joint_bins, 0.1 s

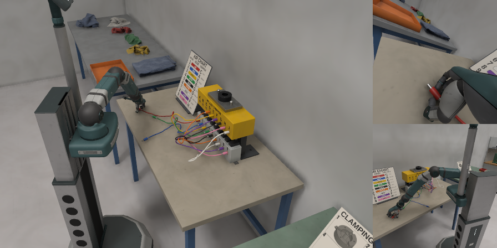R joints -79 77 65 0 16, 177 700 816, -16 7 -98, 41 91 0, 14, tips 17 26 106, 17 67 108, 6 43 75. Torso joints 749. Base. Camera 516 -1315 2060, 0 83 -56, 100 0 -1

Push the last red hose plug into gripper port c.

128 128 128 128 128 21 128 128 128 128 127 128 128 128 128 128 128 128 128
